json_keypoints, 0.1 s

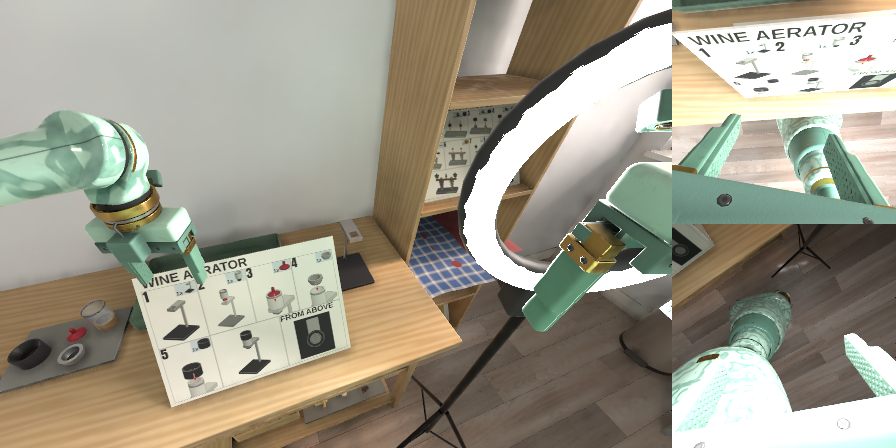R 236 -228 482, 1 0 -100, 0 -100 0, 110. L 395 262 343, 0 0 -100, 0 -100 0, 79. Base. Camera 122 -2 666, 78 -1 -62, -1 -100 0
{"right": {"points": [235.2, -228.2, 602.5, 235.8, -163.0, 482.6, 235.8, -293.0, 482.4]}, "left": {"points": [394.7, 261.6, 463.5, 395.2, 212.2, 343.4, 395.1, 311.4, 343.6]}, "base": [0.0, 0.0, 0.000]}

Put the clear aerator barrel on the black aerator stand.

{"right": {"points": [235.3, -227.2, 602.8, 235.9, -162.2, 482.8, 235.9, -292.2, 482.8]}, "left": {"points": [394.8, 262.2, 463.6, 395.3, 212.6, 343.6, 395.2, 311.8, 343.6]}, "base": [-0.9, 37.0, 0.007]}
